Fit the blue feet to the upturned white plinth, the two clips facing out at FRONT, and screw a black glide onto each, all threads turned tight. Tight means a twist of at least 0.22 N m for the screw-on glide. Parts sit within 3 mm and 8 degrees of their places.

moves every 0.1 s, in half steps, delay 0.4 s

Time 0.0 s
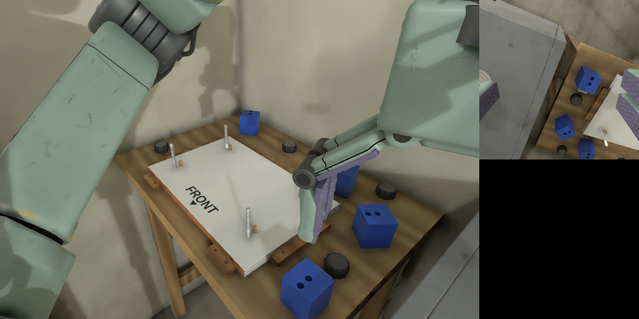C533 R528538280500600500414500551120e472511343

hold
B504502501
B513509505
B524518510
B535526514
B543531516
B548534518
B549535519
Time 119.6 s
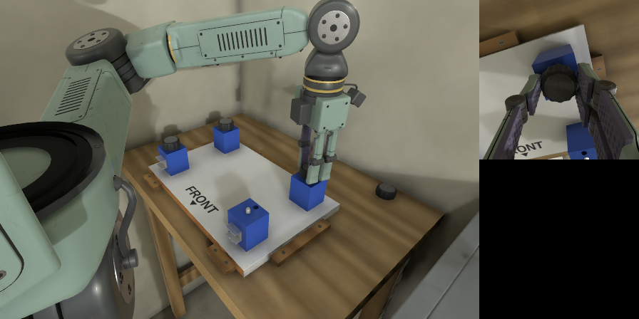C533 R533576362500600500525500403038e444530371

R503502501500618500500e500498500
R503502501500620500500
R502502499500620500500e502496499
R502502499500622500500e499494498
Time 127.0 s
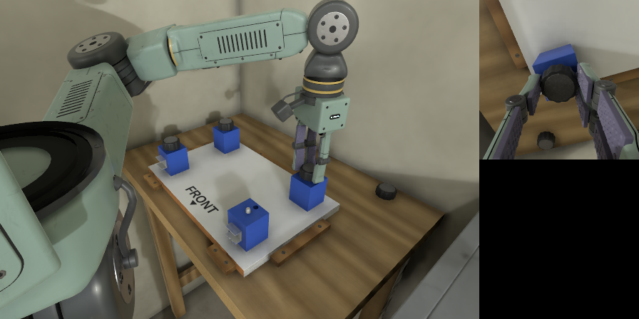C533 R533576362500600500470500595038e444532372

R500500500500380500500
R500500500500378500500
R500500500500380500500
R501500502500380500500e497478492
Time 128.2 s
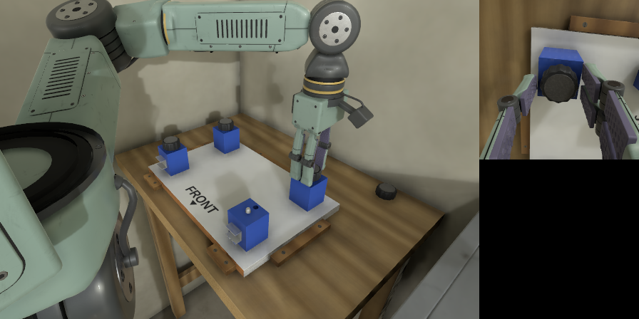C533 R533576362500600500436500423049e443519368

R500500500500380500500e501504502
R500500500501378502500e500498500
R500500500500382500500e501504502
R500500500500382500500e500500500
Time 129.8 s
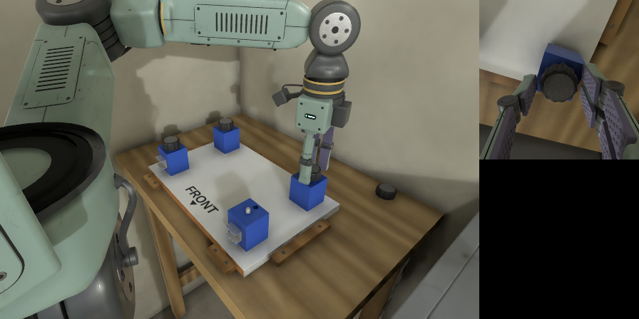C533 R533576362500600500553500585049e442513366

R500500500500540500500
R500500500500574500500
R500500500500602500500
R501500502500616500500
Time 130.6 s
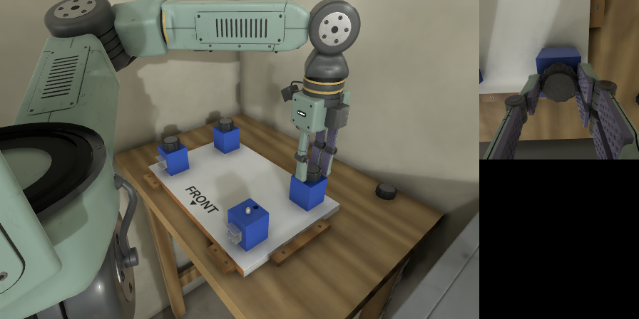C533 R533576362500600500588500548038e442519368

R503500501500620500500e501506502
R503500501500620500500
R503500501500618500500e501506502
R503500501500618500500e499492498
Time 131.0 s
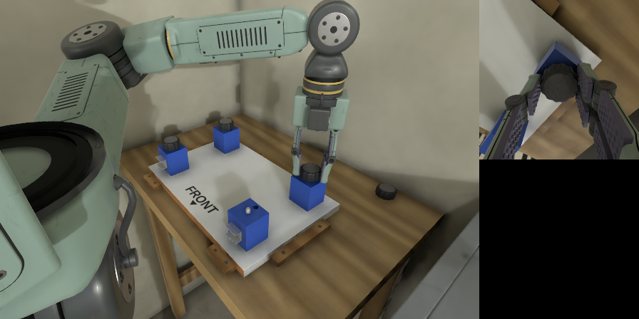C533 R532576362500600500594500465038e444528371

R502500499500618500500
R502500499500616500500e497496499
R502500499500616500500e499494498
R502500499500616500500e501506502
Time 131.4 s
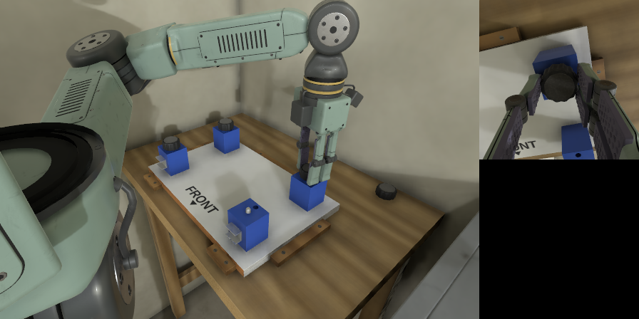C533 R532576362500600500532500405038e444530372

R502500499498616501500e500496500
R502500499498620501500
R502500499500616500500e500500500
R502500499498616501500e499494498
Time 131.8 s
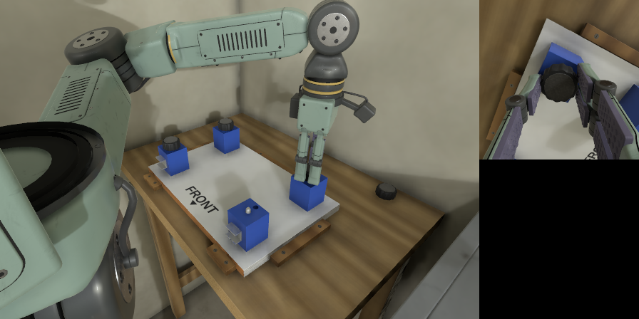C533 R532576363500600500447500415038e444529371

R502500499498618501500
R500500500500620500500e499494498
R500500500500616500500
R500500500500616500500e505516504
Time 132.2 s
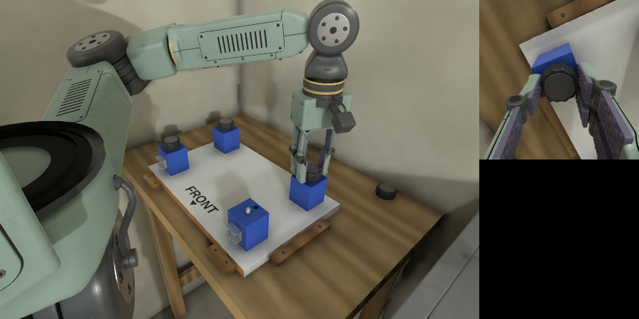C533 R533576363500600500401500485038e444530372

R500500500500612500500
R500500500500580500500
R500500500500540500511
R500500500500486500500
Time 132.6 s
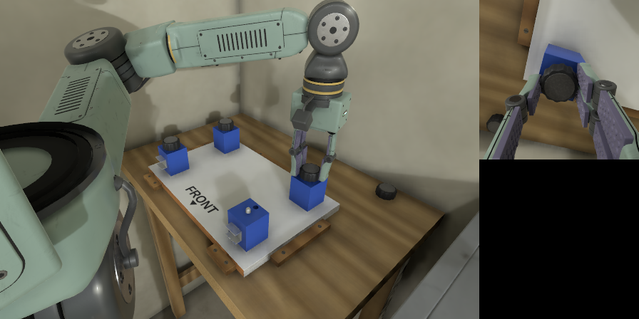C533 R533576362500600500425500566038e444530371

R500500500500436500500
R500500500500404500500
R500500500500388500500
R498500501500384500500
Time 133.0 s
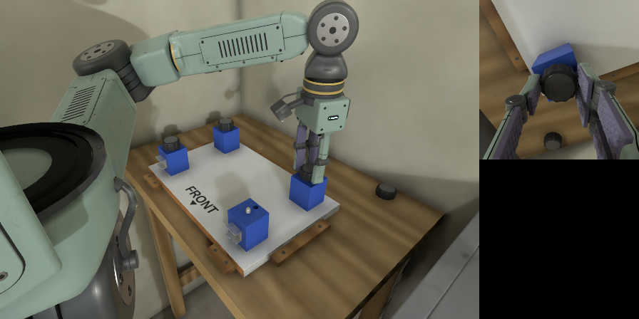C533 R533576362500600500475500597038e445534372

R500500500500380500500
R499500498500380500500e496456486
R500500500500380500500
R500500500499380498500
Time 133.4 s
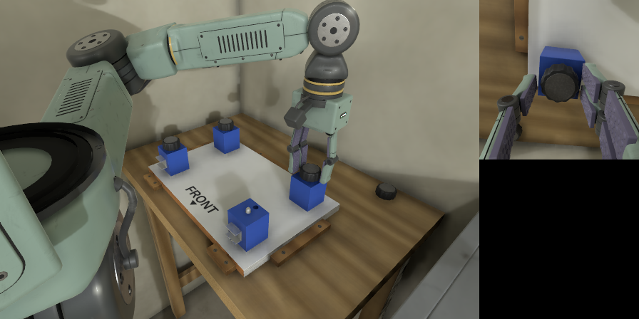C533 R533577362500600500430500571049e444529371

R500500500499382498500e497490495
R500500500500380500500e497498499
R500500500500382500500e502506503
R500500500500380500500e500498500
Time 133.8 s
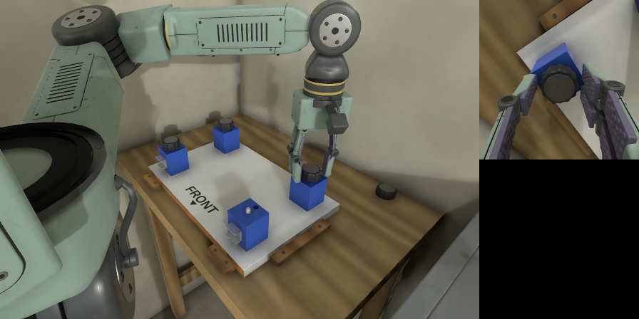C533 R533577362500600500402500479049e443520369

R500500500500380500500e501506502
R500500500500380500500
R500500500500380500500e500502500
R500498500500380500500e500498500
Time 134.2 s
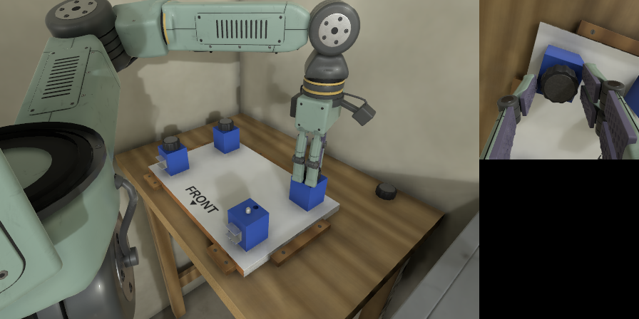C533 R533577362500600500454500411049e442519368

R500500500500382500500e502508503
R500500500501380502500e500498500
R500502500500380500500e501506502
R500500500500380500500e499496498
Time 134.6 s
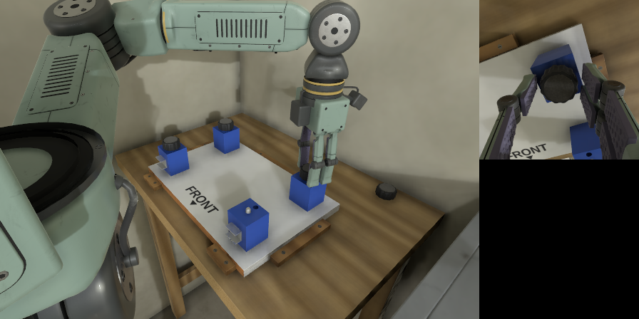C533 R533577362500600500530500405049e442518368

R500500500500380500500e500498500
R500498500500380500500e502496499
R500500500500382500500e500490496
R500500500500396500500e500502500
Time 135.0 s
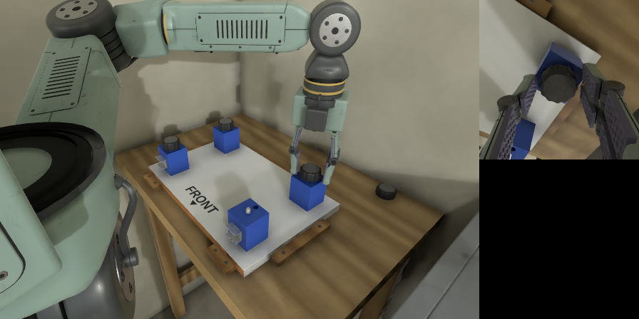C533 R533577362500600500597500474049e443519368

R500500500500422500483
R500500500500488500500e500512504
R500500500500552500500
R500500500500594500500
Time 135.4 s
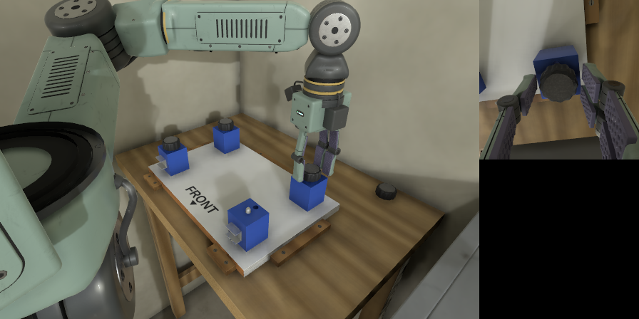C533 R533577362500600500582500558049e442517367

R501502502500612500500
R501502502500618500500
R501502502500620500500
R501502502500620500490
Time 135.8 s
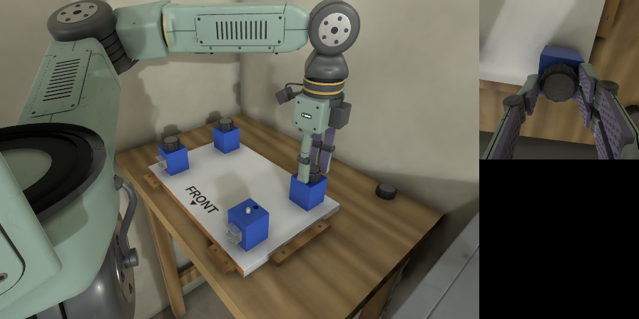C533 R533576362500600500573500569039e443520368

R501502502500618500500e502510503
R501502502500620500500
R503502501500618500500e500500500
R503502501500618500500e499494498
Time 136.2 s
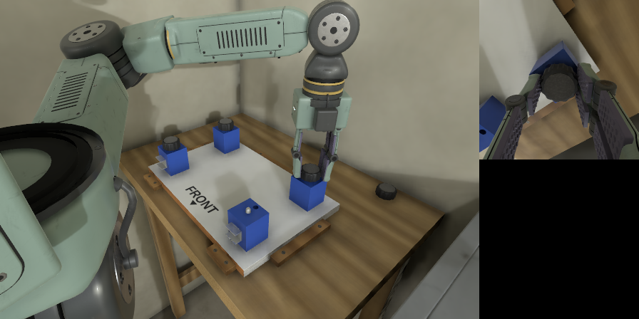C533 R532576362500600500599500489038e443528371

R503502501500620500500
R503502501500622500500e500496500
R502502499500620500500
R502502499499620498500e500502500
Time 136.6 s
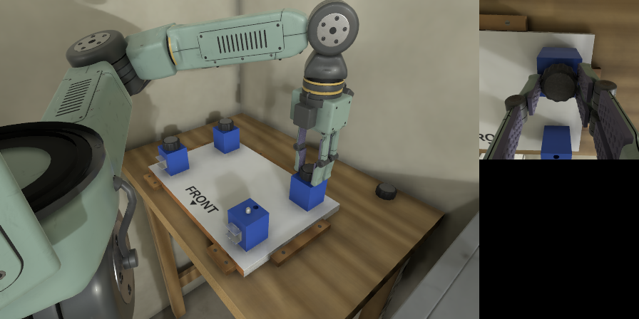C533 R532577362500600500555500417038e444530371

R502502499499622498500e499498498
R502502499500618500500
R502502499500620500500e502496499
R502502499498622501500e499492498
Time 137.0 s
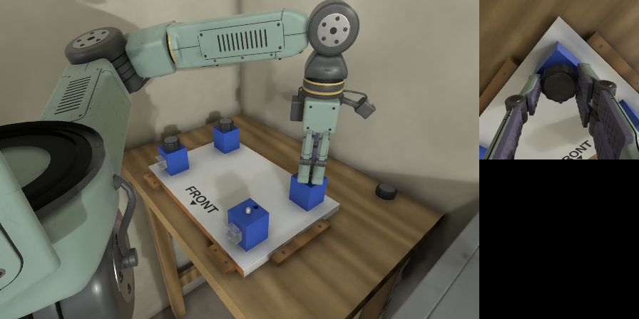C533 R532577363500600500471500404038e444530372

R502502499498620501500e501504502
R501502497498620501500e500498500
R501502497500620500500
R499502498500620500500e502498499
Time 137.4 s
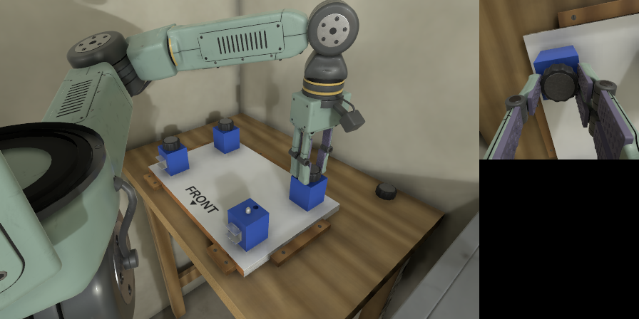C533 R533577363500600500407500464038e444530371

R500502500500616500500e499494498
R500502500500604500500
R500502500500586500500
R500502500500548500500
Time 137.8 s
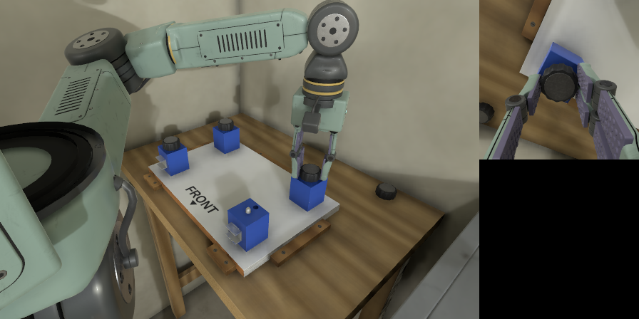C533 R533577363500600500413500550038e444530372

hold
hold
R500502500500500500500
R500502500500494500511
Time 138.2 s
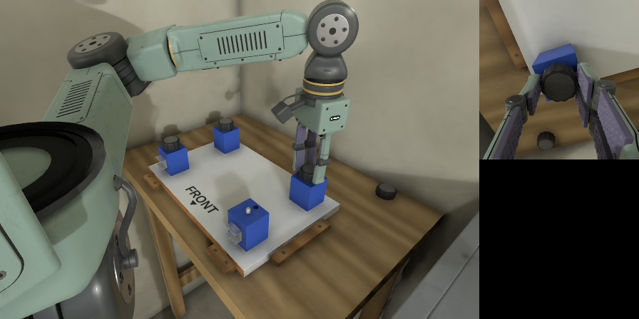C533 R533577362500600500465500594038e444532372

R500502500500464500500
R500500500500430500500
R498498501500406500500
R500498500500394500500
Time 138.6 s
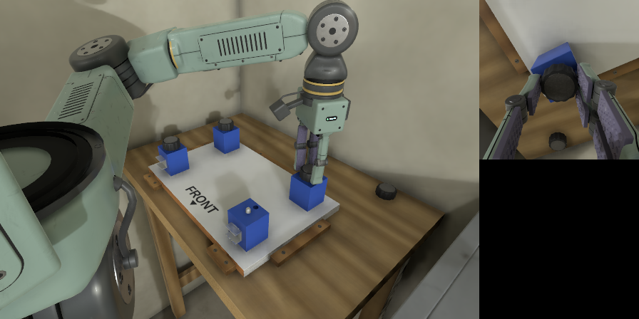C533 R533577362500600500479500598038e444532372

R500500500500390500500
R500500500500388500500
R500500500500388500500e496458486
R500500500500388500500
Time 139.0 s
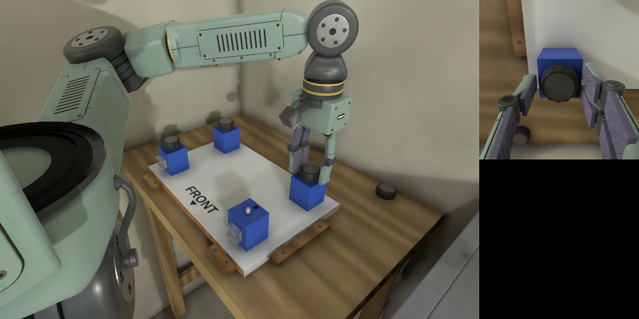C533 R533577362500600500431500573049e443529371

R500500500500390500500e497488495
R500500500499388498500
R500500500499390498500e500502500
R498498501500390500500e501504502
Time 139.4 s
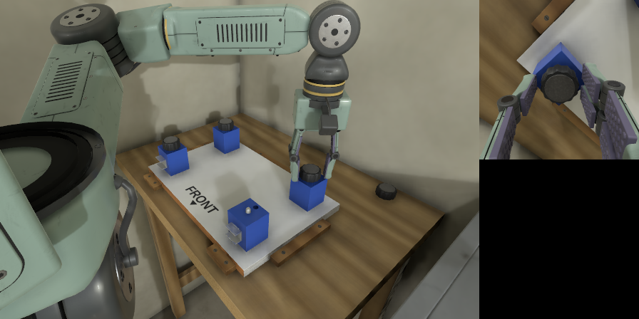C533 R533577362500600500400500499049e443521369

R500500500500390500500e502508503
R500500500500390500500e501504502
R500500500500390500500e502496499
R500500500500388500500e503502501
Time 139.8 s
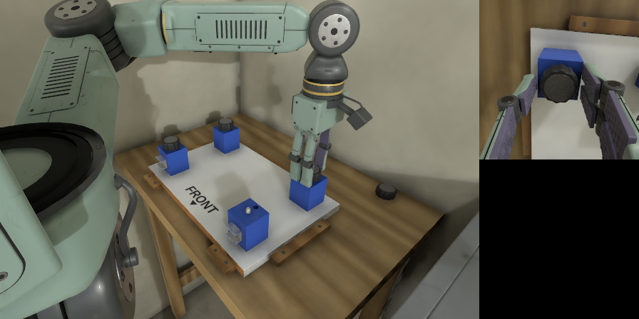C533 R533577362500600500434500425049e442518368

R500500500500388500500
R500500500500390500500e503502501
R500500500500390500500e500500500
R500502500500390500500e501504502
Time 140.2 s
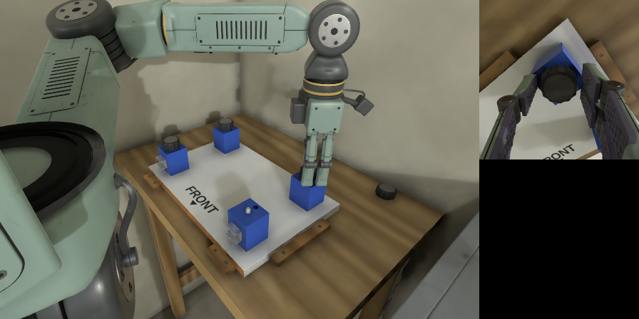C533 R533577362500600500510500400049e442519368

R500500500500388500500e500500500
R500500500500388500500e501506502
R500500500500388500500e500500500
R500500500500392500500e501492497
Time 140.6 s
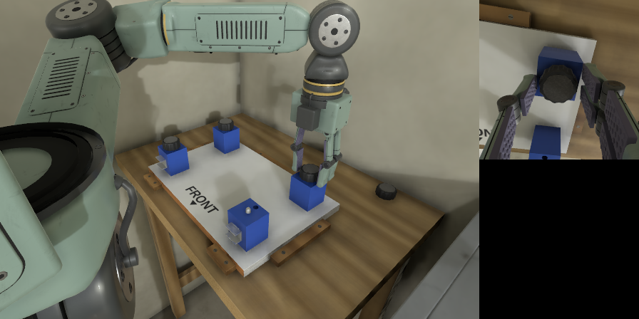C533 R533577362500600500580500440049e442519368

R500500500500402500500e499506503
R500500500500420500483
R500500500500472500500e501506502
R500500500500524500500
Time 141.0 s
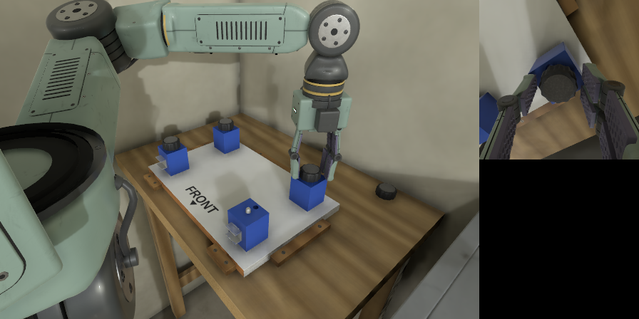C533 R533577362500600500598500518049e442519368

R500500500500572500500
R500500500500604500500
R500500500500618500500
R500500500500618500491
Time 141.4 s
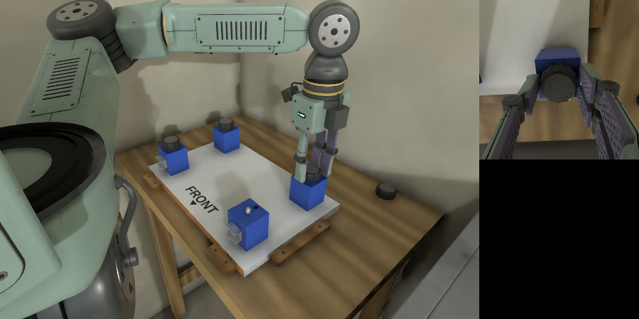C533 R533577362500600500582500557043e442519368

R500500500500618500500
R500500500500618500500e505512504
R500500500500620500500
R500500500500620500500e504508502
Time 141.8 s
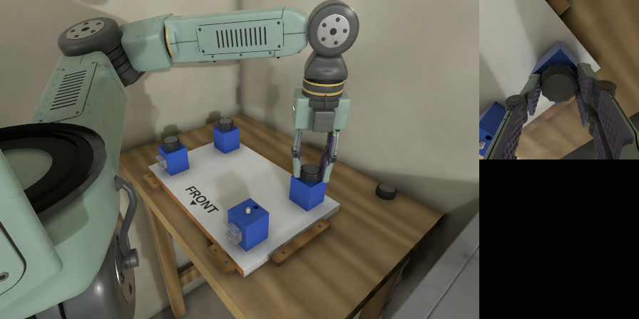C533 R533577362500600500598500481038e443526370

R500500500500620500500e501492497
R502500499500614500500
R502500499500588500500
R502500499500558500500
